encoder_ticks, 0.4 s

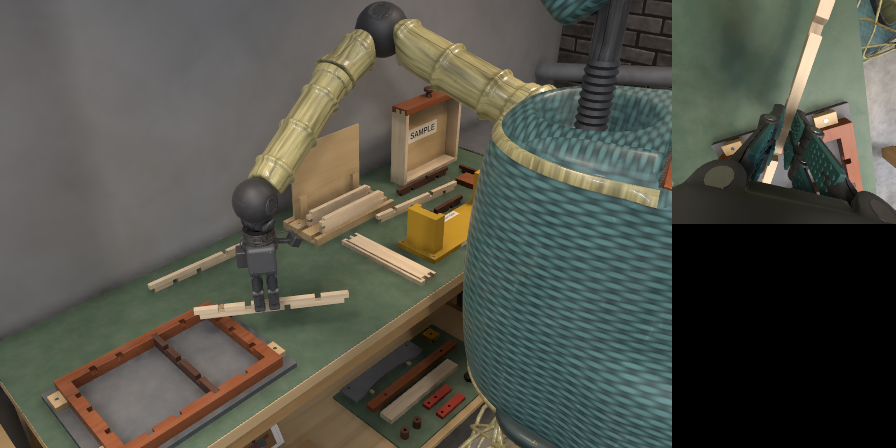R joints 110 17 59 113 -80 -61 -131, 597 79 93, -1 0 -100, -64 77 0, 11. Torso joints 656. Base. Camera -78 879 876, 46 -73 -51, -85 -52 -2
3294,2237,2723,3333,1138,1356,553,11,656,0,0,2048

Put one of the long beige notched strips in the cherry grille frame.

3266,2129,2777,3226,1174,1322,392,0,655,0,0,2048
